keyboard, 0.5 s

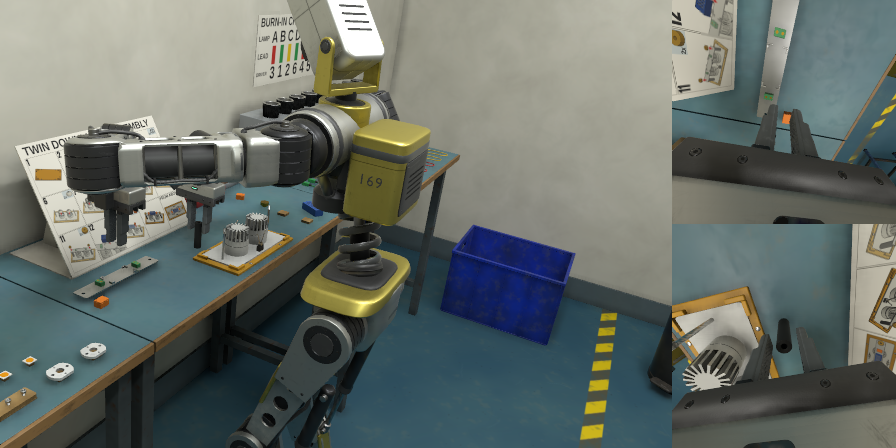R -260 655 1453, -1 100 0, -90 -1 43, 32. L -382 590 1203, 0 100 0, 90 0 -43, 17. Base. Camera 713, 5 38 92, 99 -13 0

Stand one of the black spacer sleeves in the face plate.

R> x32
